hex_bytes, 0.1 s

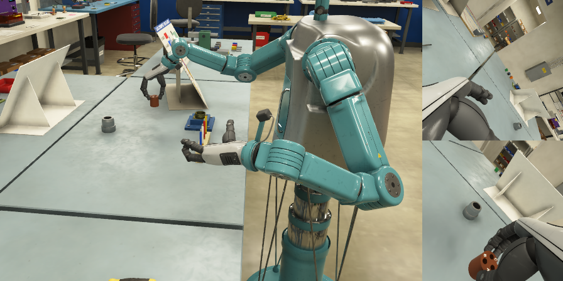R -221 505 1555, -1 100 1, -100 -1 -1, 29, tips 15 23 124, 24 66 125, 6 67 125. L 1 370 864, -27 -5 96, 90 -38 23, 96, tips 15 12 123, 21 -106 124, 4 -106 125. Base. Camera 619, 1 41 91, 100 -2 0

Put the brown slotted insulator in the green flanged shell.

8217538007FF7FD726DB7800800800800800800800800800800800800800800800000800800800800800800800800800800800800
